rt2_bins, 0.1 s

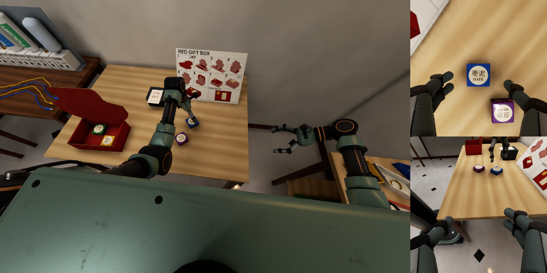R 440 -293 152, 2 81 -59, 100 -2 1, 90, tips 0 -54 146, 12 53 147, -12 53 147. L 584 146 98, 12 -17 -98, -83 -56 0, 90, tips 0 54 146, 12 -53 147, -12 -53 147. Base. Camera 117 6 738, 46 6 -89, 12 -99 0

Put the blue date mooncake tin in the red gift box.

0 128 128 128 128 128 128 72 128 128 128 128 128 128 128 128 128 128 128 123 128 128 129 78 128 126 128 128 130 128 128 130 128 128 128 128
